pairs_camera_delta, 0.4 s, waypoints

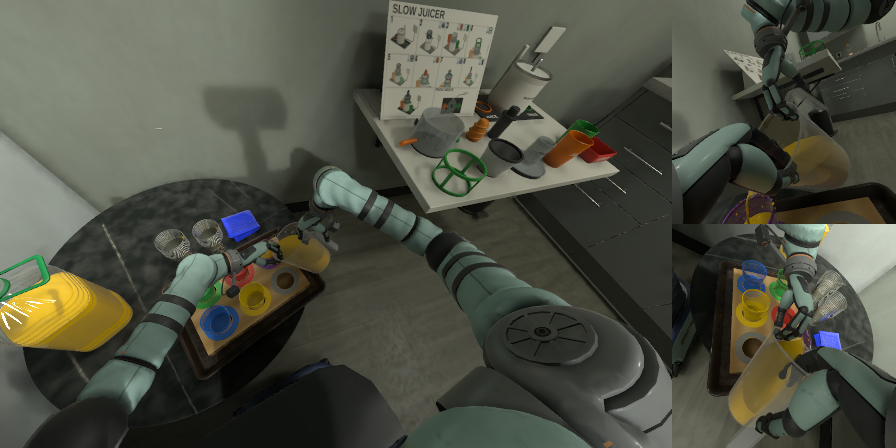R -56 45 643, 26 64 72, -96 8 28, 49, tips 13 9 105, 18 72 106, 4 71 106. L -169 104 658, 51 41 75, -50 86 -13, 0, tips 13 -35 104, 17 -45 105, 4 -45 104. Base. Head -29 39. Camera 1172, 16 -54 -83

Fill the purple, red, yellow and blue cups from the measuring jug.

R: position x=-2 y=-3 z=-4 rotation rx=-0.3 ry=-0.2 rz=+0.8 grip=-15 thumb thumb_x=+4 thumb_y=+33 thumb_z=-8 index index_x=+0 index_y=-9 index_z=+0 middle middle_x=+0 middle_y=-12 middle_z=-3 | L: position x=+1 y=+0 z=+0 rotation rx=-0.1 ry=+0.6 rz=-0.4 thumb thumb_x=+4 thumb_y=-27 thumb_z=-15 index index_x=-1 index_y=+19 index_z=-10 middle middle_x=-1 middle_y=+8 middle_z=-4 | base forward=+0 left=+0 turn_left=+0.0 | head pan=+0.2 tilt=+0.0
